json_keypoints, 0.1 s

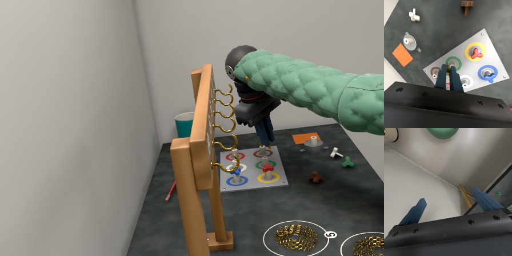R 636 -74 267, 0 0 -100, 0 100 0, 110. L 978 326 81, 0 -25 -97, 6 97 -25, 9. Camera 273 1122 499, 74 -59 -32, -66 -74 -15
{"right": {"points": [636.7, -73.9, 386.7, 636.4, -139.1, 266.8, 636.4, -9.1, 266.6]}, "left": {"points": [978.5, 355.7, 197.3, 978.9, 339.7, 77.5, 977.0, 311.6, 84.8]}}

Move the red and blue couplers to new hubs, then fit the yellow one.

{"right": {"points": [636.9, -73.7, 386.6, 636.7, -138.8, 266.7, 636.7, -8.8, 266.6]}, "left": {"points": [970.0, 392.9, 182.6, 1008.1, 370.0, 70.6, 1001.7, 351.3, 74.1]}}
